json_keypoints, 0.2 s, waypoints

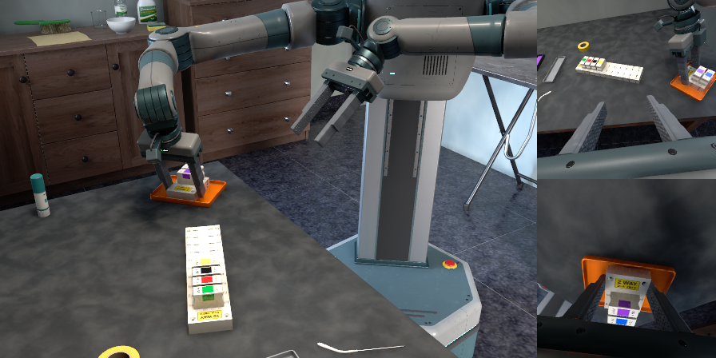R 483 -551 22, -38 6 -92, -16 -99 0, 70. L 548 -258 197, 49 -57 -66, -76 -64 -1, 72. Camera 1624 -192 614, -89 -13 -44, -13 99 -1
{"right": {"points": [528.9, -558.2, 132.3, 490.7, -506.4, 21.5, 476.1, -595.1, 21.5]}, "left": {"points": [489.3, -189.5, 275.5, 513.1, -287.8, 196.1, 583.7, -228.3, 197.3]}}

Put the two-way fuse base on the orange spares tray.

{"right": {"points": [529.2, -558.3, 131.8, 492.6, -498.6, 21.0, 474.1, -602.8, 21.4]}, "left": {"points": [489.6, -189.6, 276.0, 513.4, -287.8, 196.3, 584.0, -228.2, 197.7]}}
